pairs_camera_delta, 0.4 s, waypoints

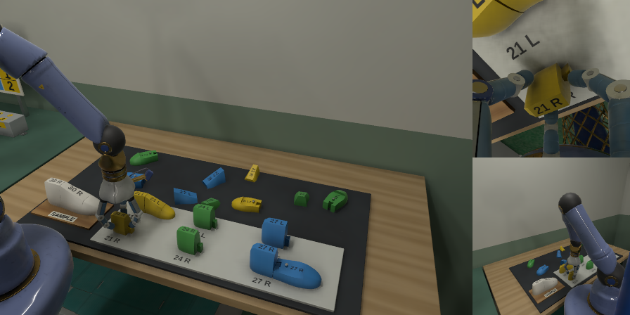R -311 170 1023, -4 84 55, 14 55 -83, 45, tips 0 -31 147, 26 15 146, -27 15 147. Base. Camera 731, 0 -85 -52

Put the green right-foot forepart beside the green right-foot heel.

position x=+0 y=-24 z=-9 rotation rx=+0.0 ry=-0.5 rz=-0.3 grip=+1 thumb thumb_x=+0 thumb_y=+0 thumb_z=+0 index index_x=+1 index_y=+0 index_z=+0 middle middle_x=-1 middle_y=+0 middle_z=+0 | base forward=+0 left=+0 turn_left=+0.0
